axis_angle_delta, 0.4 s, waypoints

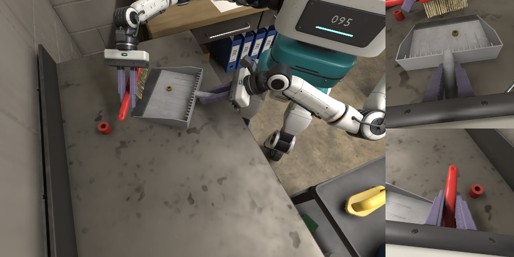R 512 -517 76, 72 26 -65, 33 -94 -1, 22. L 357 -301 38, 14 -78 -61, -99 -17 0, 22. Camera 788 -167 636, -44 -18 -88, -40 92 1

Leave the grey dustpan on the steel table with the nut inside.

right position: 1.4 -3.9 -2.4; rotation: -0.68 0.35 -0.65 0.7; gripper: 0.0
left position: 0.0 0.0 0.0; rotation: 0.87 0.49 0.06 0.3; gripper: 0.0
